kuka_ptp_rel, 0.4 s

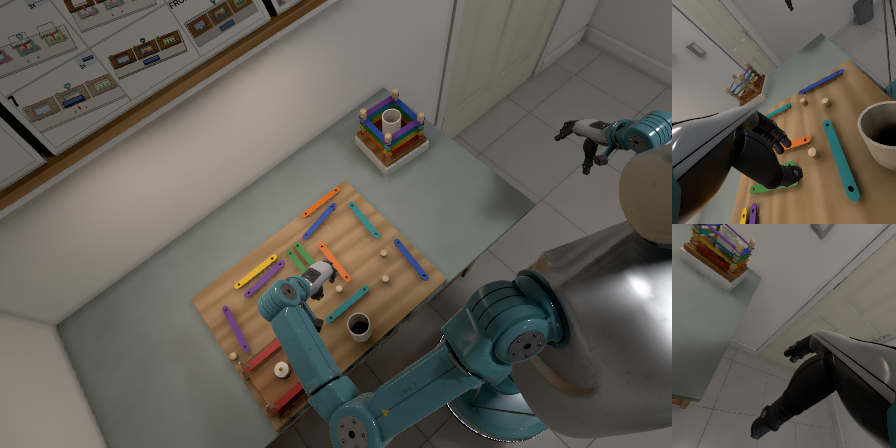R joints 13 17 -8 136 11 -104 18, 414 -227 169, 0 0 -100, 100 0 0, 96, tips 15 -12 123, 21 106 124, 4 106 125. L joints -27 55 35 97 95 -73 -65, 320 495 111, 1 -1 -100, -67 74 -2, 32, tips 15 -23 124, 21 -70 125, 4 -70 126. Torso joints 338. Base. Camera -4 452 1070, 45 -4 -89, -31 -94 -12

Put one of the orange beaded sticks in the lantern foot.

L: PTP_REL {A1 23.11, A2 3.58, A3 -26.88, A4 -11.94, A5 2.02, A6 -1.75, A7 -12.80}
L: GRIP(32.1)
